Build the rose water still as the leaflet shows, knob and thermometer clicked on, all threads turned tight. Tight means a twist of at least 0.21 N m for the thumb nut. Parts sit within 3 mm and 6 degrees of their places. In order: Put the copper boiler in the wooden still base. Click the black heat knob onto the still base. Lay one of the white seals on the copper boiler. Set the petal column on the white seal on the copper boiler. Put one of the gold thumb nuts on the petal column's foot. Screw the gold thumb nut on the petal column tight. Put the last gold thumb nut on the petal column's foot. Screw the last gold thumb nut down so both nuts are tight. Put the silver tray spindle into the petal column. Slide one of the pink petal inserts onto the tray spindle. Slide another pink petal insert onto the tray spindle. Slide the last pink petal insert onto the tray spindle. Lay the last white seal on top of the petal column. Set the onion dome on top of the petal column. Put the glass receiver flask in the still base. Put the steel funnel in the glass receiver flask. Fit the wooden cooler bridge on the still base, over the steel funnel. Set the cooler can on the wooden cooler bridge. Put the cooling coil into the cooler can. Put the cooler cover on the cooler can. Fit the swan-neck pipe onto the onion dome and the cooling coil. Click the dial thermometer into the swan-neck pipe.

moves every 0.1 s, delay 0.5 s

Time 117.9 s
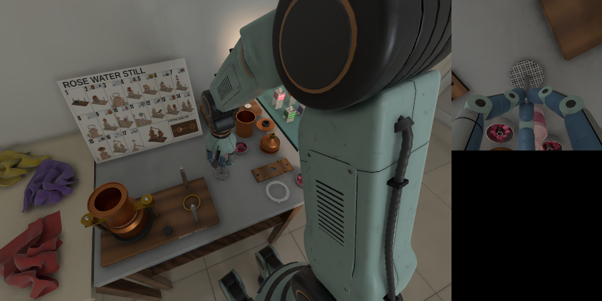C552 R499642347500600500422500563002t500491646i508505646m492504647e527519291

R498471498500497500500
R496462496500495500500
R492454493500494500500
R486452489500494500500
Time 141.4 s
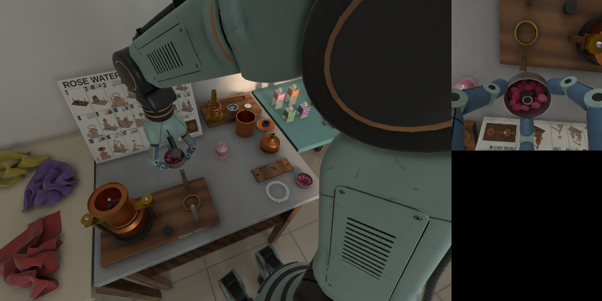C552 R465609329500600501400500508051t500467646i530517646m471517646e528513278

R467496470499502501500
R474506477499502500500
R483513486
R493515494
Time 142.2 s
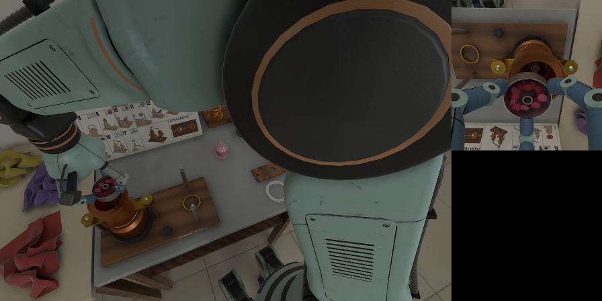C552 R435601302500600501401500515051t500467646i530517646m471517646e515517276

R500500501
R500501502
R500502502
R500504501
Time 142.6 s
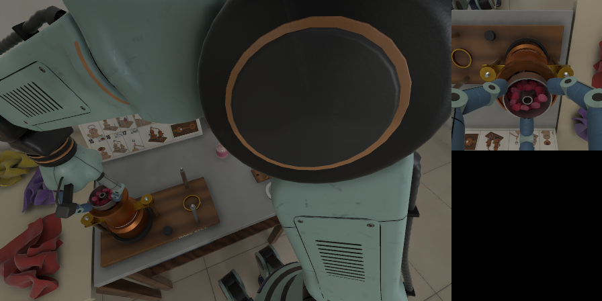C552 R433605300500600500401500516051t500467646i530517646m471517646e513518276

R501505500
R501505500
R500505500
R500505500
R500504500
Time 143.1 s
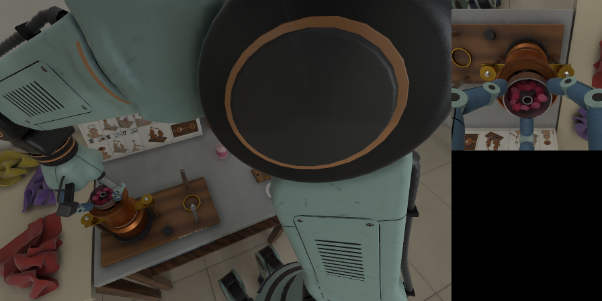C552 R433606301500600500401500516051t500467646i530517646m471517646e513518276

hold
R500500500
hold
hold
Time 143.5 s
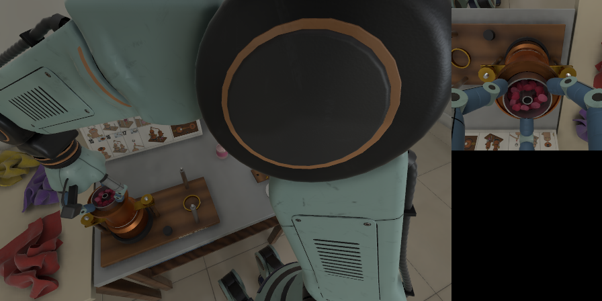C552 R433608301500600500401500516051t500467646i530517646m471517646e513518277

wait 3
R500500500500502500500t500506499i493495498m508495498
Rt500501500i499500500m501499500
R500500500500502500500t500498500i502501500m498501500
R500498500t500496500i503502500m497502500
R500492500500499500500t500491500i508504500m492505500
R502485501500498500500t500487500i511506500m489507500
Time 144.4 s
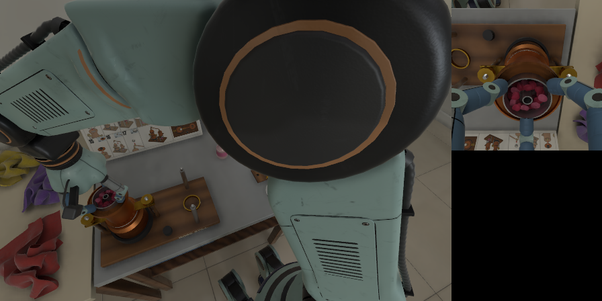C552 R433609301500600500401500516051t500467646i530517646m471517646e513518277

R509483502t500490500i508505500m491505500
R518485505
R532495509500501500500i501501500
R543505512500502500500
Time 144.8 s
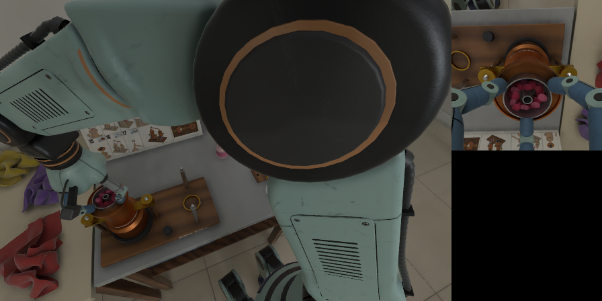C552 R433608301500600500402500518057t500464647i532518646m469518647e513518277

R548511513500502500500
R549512513500502500500
R549513513500503499500
R549513513501503499500
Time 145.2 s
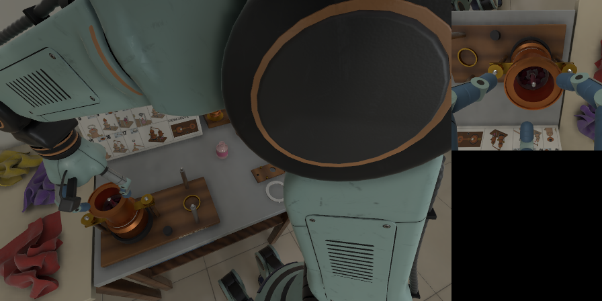C552 R439601303500600500401500517078t500453647i541524647m459524647e521515275

R549512514501503499500
R549512514
R550513514500503499500
R550513514500503499500
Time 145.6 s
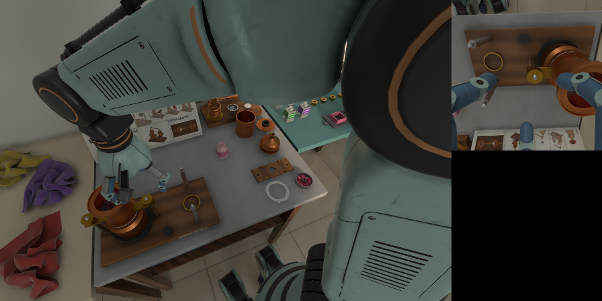C552 R459606308499600500402499520079t500453647i541524647m459524647e534511271

R549512513500503499500
R549512514500503499500
R549512514501503499500
R550513515501503499500
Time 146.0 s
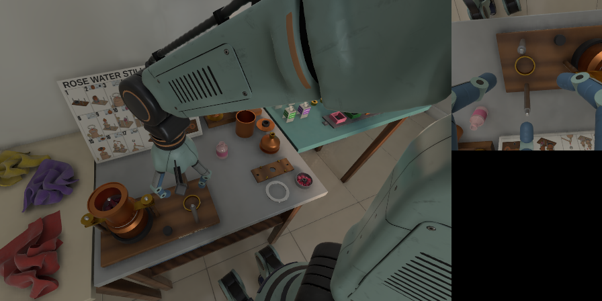C552 R481612314499600501403499524079t500453647i541524647m459524647e544509265

R550513514500503499500
R550512514500503499500
R550512515
R549513515501502499500
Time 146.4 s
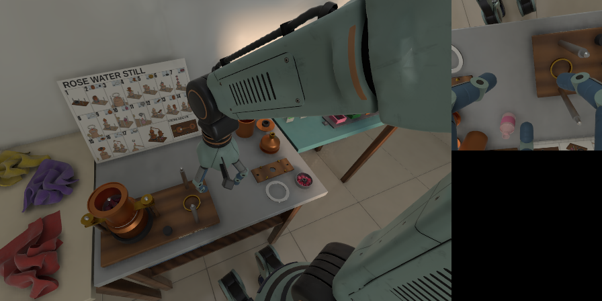C552 R502617319499600500404499528079t500453647i541524647m459524647e546508258

R549513515500503499500
R550512515500503498500
R550512515500503498500
R549513514500503499500
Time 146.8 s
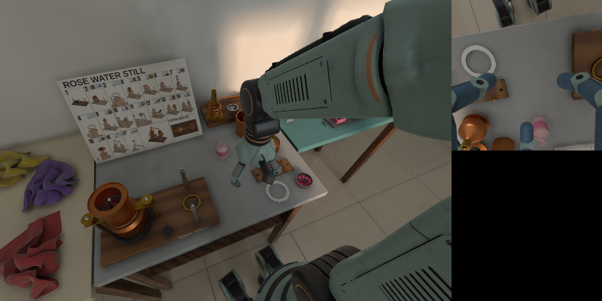C552 R524622325499600500405499533079t500453647i541524647m459524647e542508257

R548517514501502499500
R546521514501502499500
R538528512500502499500
R527533509500502499500
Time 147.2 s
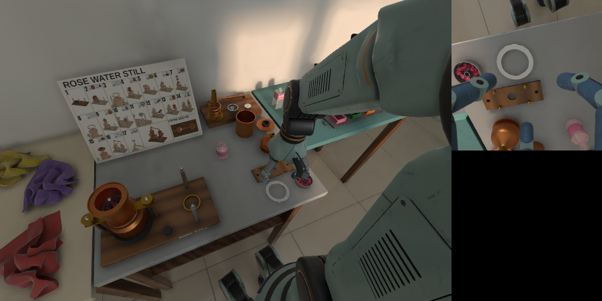C552 R543627330499600500407499536079t500453647i541524647m459524647e539509263

R515529506
R506521503
R501511501
hold
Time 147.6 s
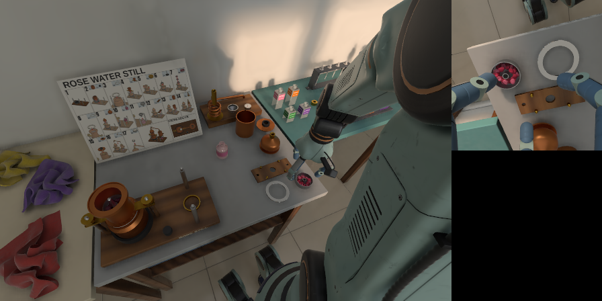C552 R564634335499600500408499539079t500453647i541524647m459524647e541511277

hold
hold
R499508500t500505500i496498500m504498500
R497516500
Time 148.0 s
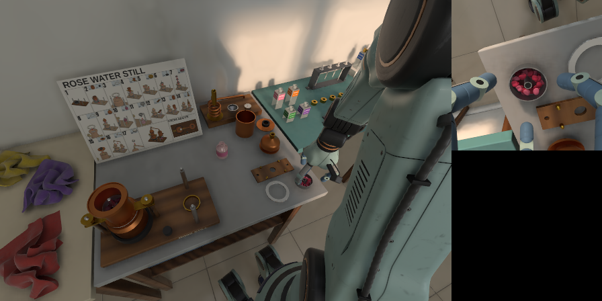C552 R572647338499600500409499541079t500453647i541524647m459524647e547515290

R498518500t500505500i496497500m504498500
R500515500t500505500i496497500m504497500
R500508500t500505500i496497500m504497500
Rt500505500i496498500m504497500
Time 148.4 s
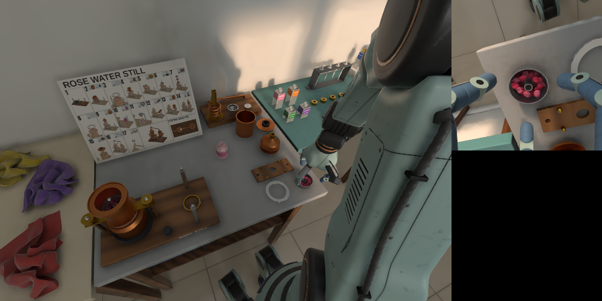C552 R572647338500600500409499541079t500453647i541524647m459524647e547515290

R500500500t500505500i495498500m505498500
Rt500506500i495498500m505498500
Rt500505500i495498500m505498500
Rt500502500i496497500m505497500
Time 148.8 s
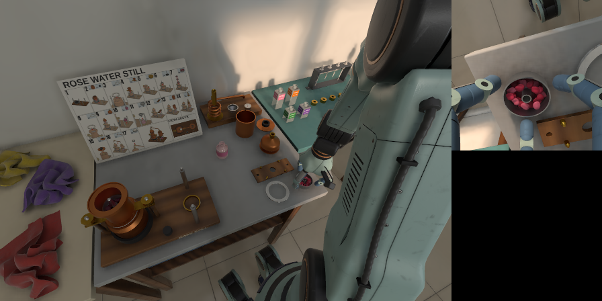C552 R571655338500600500409499541065t500460647i536520647m464520647e548518296

Rt500503499i496497499m504497499
Rt500508498i491494497m509494497
Rt500512496i486492495m514492495
Rt500512496i486492495m515492495
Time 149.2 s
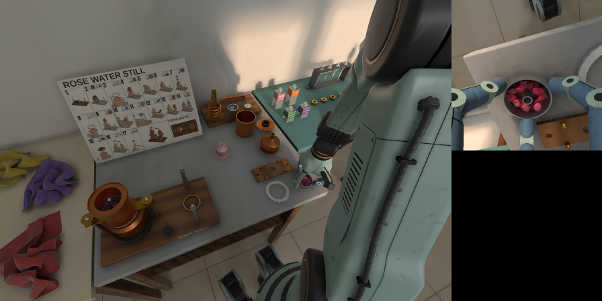C552 R571655338500600500409499541055t500466647i531518647m469519647e548518296

R500499500m514492495
R500494500
R499487499
R495476498
R489467497500499500500
R478464494500498500500
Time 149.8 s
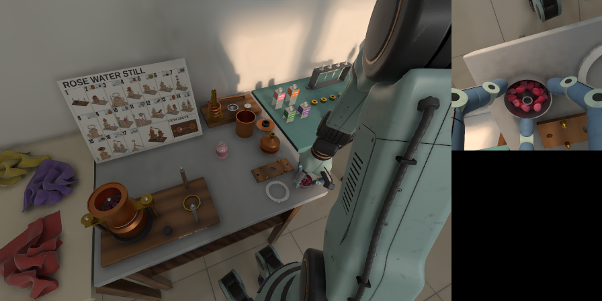C552 R571655338500600500409499541052t500467646i530517646m470517647e548518296

R466466490499498500500
R457473488499498500500
R452479487500498500500
R450483486500497501500
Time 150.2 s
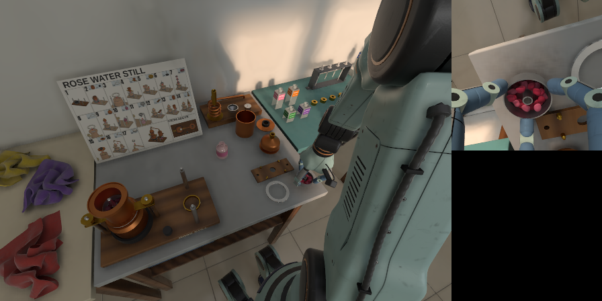C552 R570649337500600500409499541052t500467646i530518646m470518647e546516291

R449485485499497501500
R448485485499497501500
R449486486500497501500
R450486486500497501500
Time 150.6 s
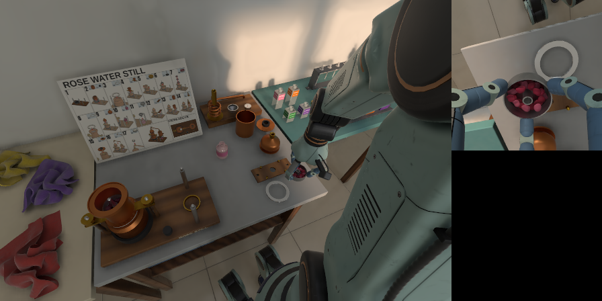C552 R557635334500600500408500538052t500467646i530518646m470517647e540511274

R449485486499497501500
R448485486499497502500
R449485486499497502500
R449485486499497501500
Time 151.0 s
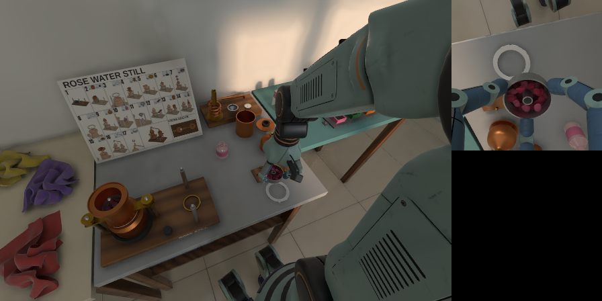C552 R535627328501600500406501534052t500467646i530518646m470517647e540509261

R448485486499497501500
R449486486
R450486486500497501500
R449486486500497501500
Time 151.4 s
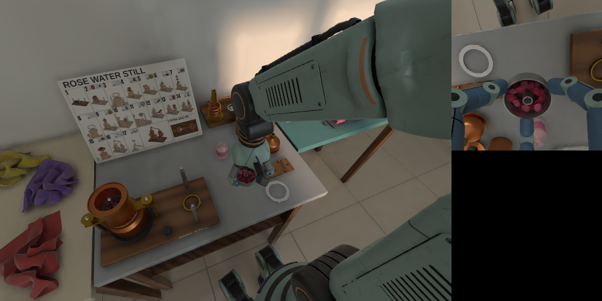C552 R511620322501600501405501530052t500467646i530518646m470517647e545508258

R448485486499497501500
R449486486499497501500
R448486486499497501500
R450486486499497501500
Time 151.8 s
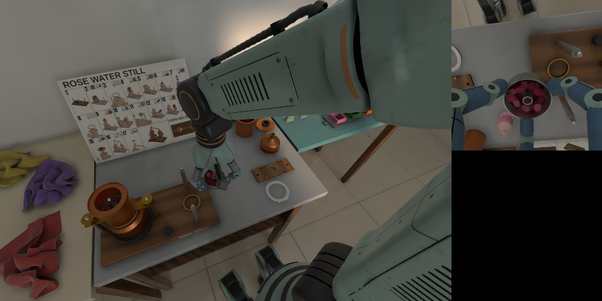C552 R490614316501600501404501526052t500467646i530518646m470517647e544509264

R449485486
R449485486500498501500
R451488486500497501500
R457496487
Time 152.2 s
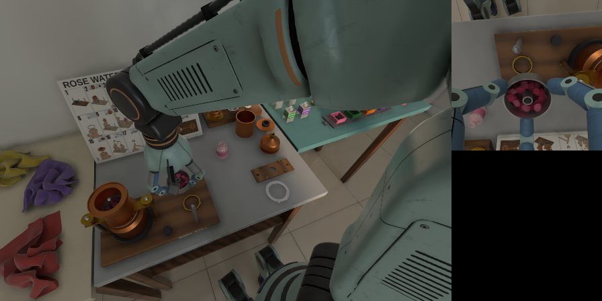C552 R468607310501600501402501522052t500467646i530518646m470517647e536510270

R465505490
R479512495499499501500
R490515498
R497511500
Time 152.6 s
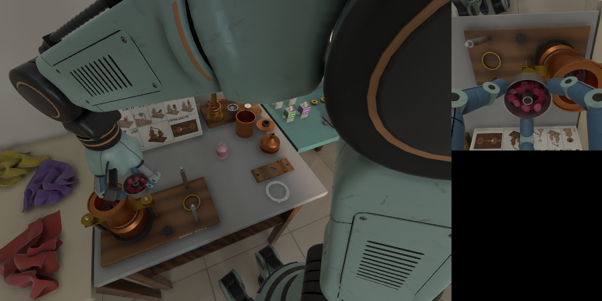C552 R446601304501600501402501518052t500467646i530518646m470517647e522514275

R500504500
hold
hold
hold
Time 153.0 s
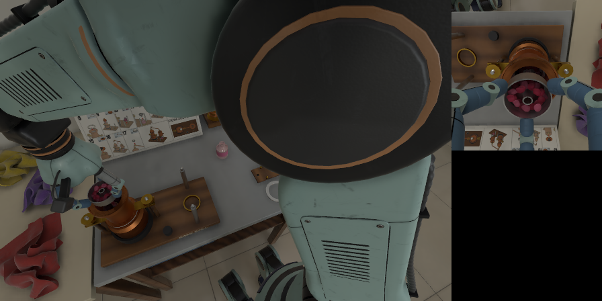C552 R433604301500600500401500517052t500467646i530518646m470517647e513518276

R501500500502500500500
R502501500
R502503500
R501505500501500500500
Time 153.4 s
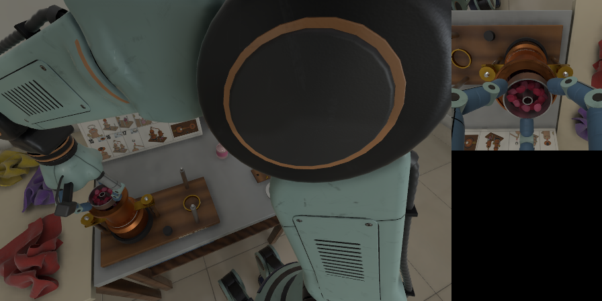C552 R433605301500600500401500516052t500467646i530518646m470517647e513518276

R500505500
R500505500
R500505500
R500505500
